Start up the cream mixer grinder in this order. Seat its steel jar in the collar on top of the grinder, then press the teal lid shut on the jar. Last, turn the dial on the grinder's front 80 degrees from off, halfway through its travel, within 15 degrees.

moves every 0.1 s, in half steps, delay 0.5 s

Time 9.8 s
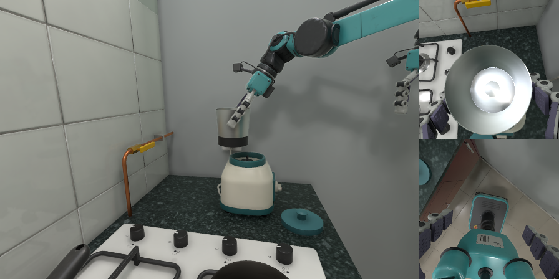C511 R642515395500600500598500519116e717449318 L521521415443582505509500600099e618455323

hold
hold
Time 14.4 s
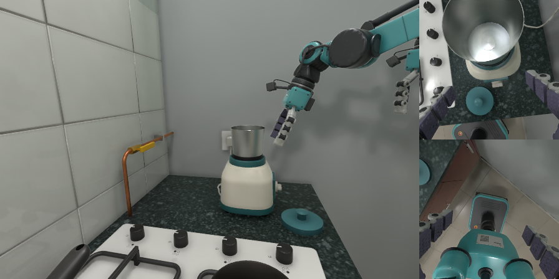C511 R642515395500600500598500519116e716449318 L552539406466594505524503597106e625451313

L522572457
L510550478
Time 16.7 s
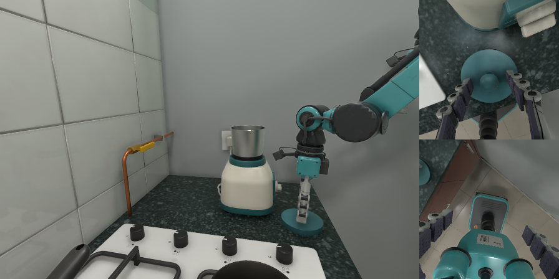C511 R642515395500600500598500519116e716449318 L562579386495600502541500591060e615455321

L502496497502500501490
L502496497500500500490
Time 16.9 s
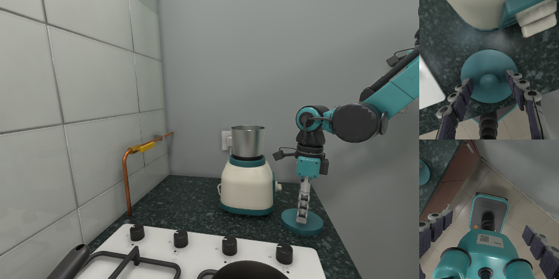C511 R642515395500600500598500519116e716449318 L562579386495600502541500591060e615455321

L503496499500500500490
hold
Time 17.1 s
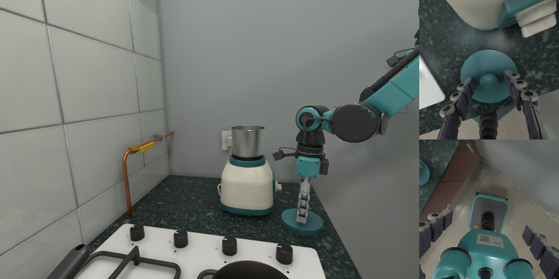C511 R642515395500600500598500519116e716449318 L563579386495600502541500591033e615455321

L503496499
hold
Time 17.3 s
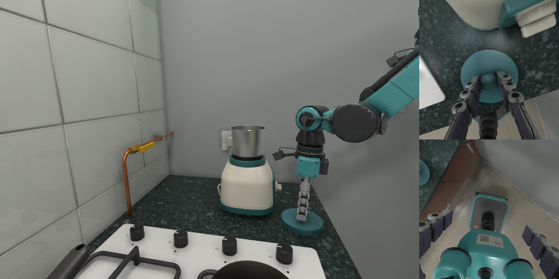C511 R642515395500600500598500519116e716449318 L563579386495600502541500591029e615455321

hold
hold
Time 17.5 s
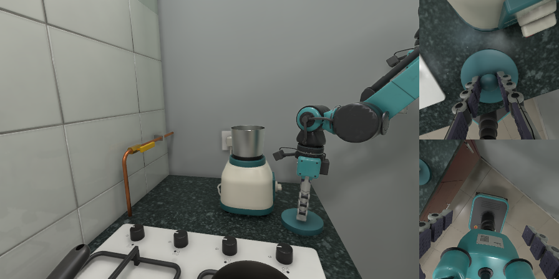C511 R642515395500600500598500519116e716449318 L563579386495600502541500591029e615455321

hold
L501478498
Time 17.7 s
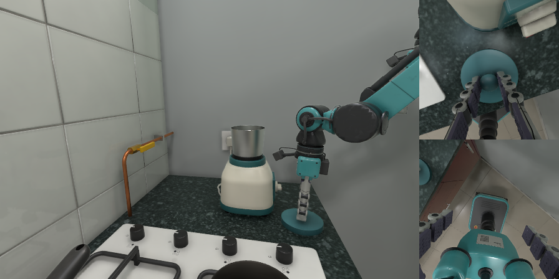C511 R642515395500600500598500519116e716449318 L563579386495600502541500591029e615455321

L503454499
L503420502
L505392506
L506374509
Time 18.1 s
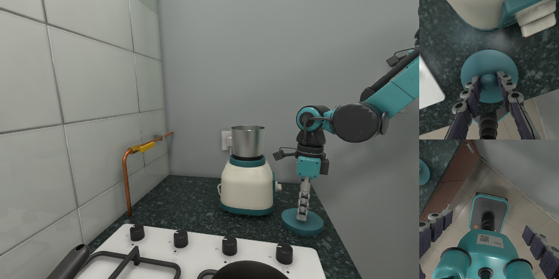C511 R642515395500600500598500519116e716449318 L563579386495600502541500591029e615455321

L506364512
L507362515
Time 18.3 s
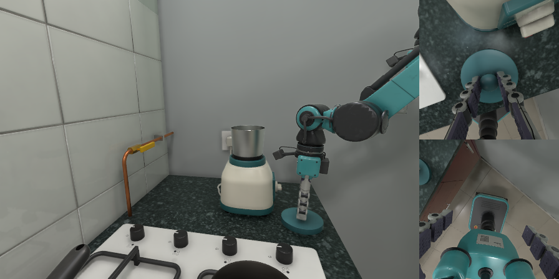C511 R641515395500600500598500519116e716449318 L562577387495600502541500591029e617454319

L507360515
L506360516
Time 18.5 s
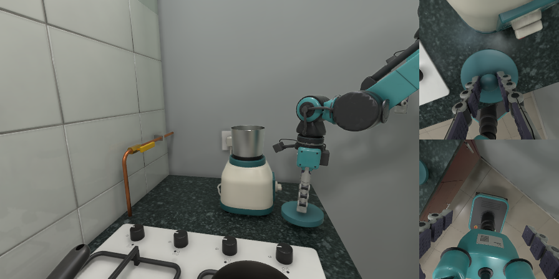C511 R642515395500600500598500519116e716449318 L563569387495600502541500591029e620453315

L503358517
L495360521
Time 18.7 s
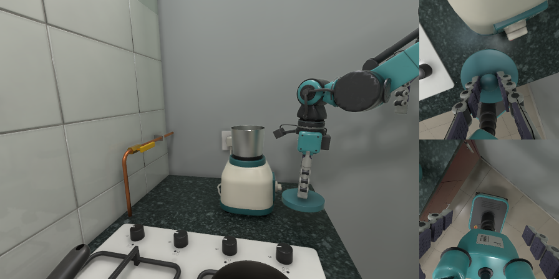C511 R642515395500600500598500519116e716449318 L563558388495600502541500591029e623451311

L485364526
L468374536
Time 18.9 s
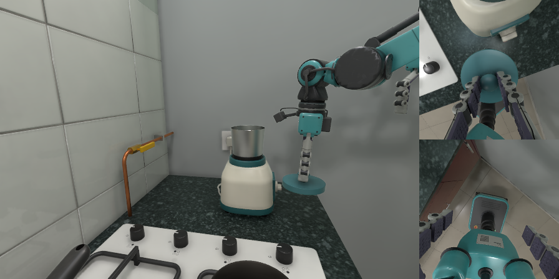C511 R642515395500600500598500519116e716449318 L563547389495600502541500591029e626450307

L446388546
L422416556
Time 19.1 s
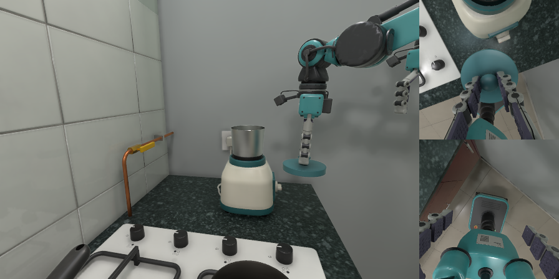C511 R642515395500600500598500519116e716449318 L563535391495600502541500591029e628449305

L404442565
L392464568
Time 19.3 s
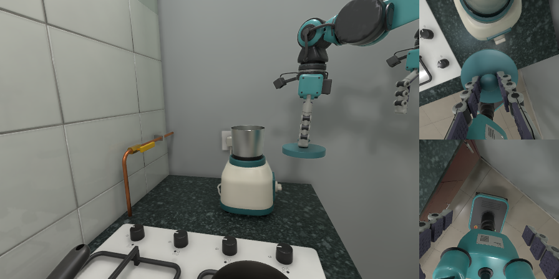C511 R642515395500600500598500519116e716449318 L562524393495600502541500591029e628450305

L389478569
L399494561
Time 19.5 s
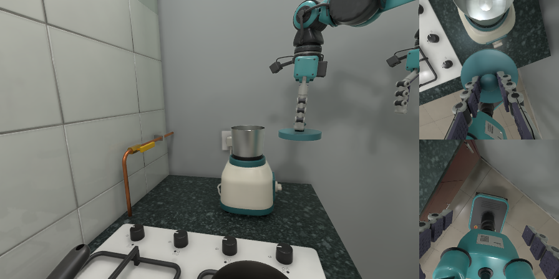C511 R642515395500600500598500519116e716449318 L558514397496600502541500591029e625450309

L414510550
L444524532
